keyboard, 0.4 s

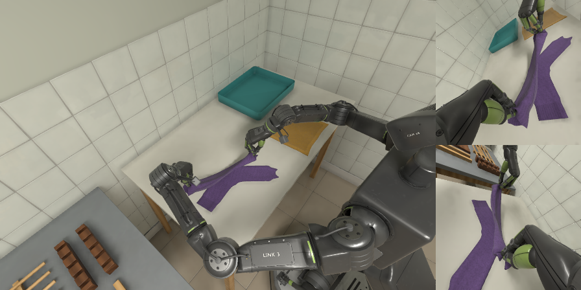R 109 792 652, -2 100 0, -100 -2 0, 0, tips 13 43 124, 22 46 124, 4 51 126, -13 47 121, -28 49 109. L -167 792 511, 1 100 1, -25 1 -97, 0, tips 16 -39 126, 23 -52 126, 5 -49 125, -12 -47 122, -28 -49 109. Base. Camera 1722, -5 75 66, 100 6 0

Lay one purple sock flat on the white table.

R> d28 f25 w41 e2 L> d26 f25 w51 e2
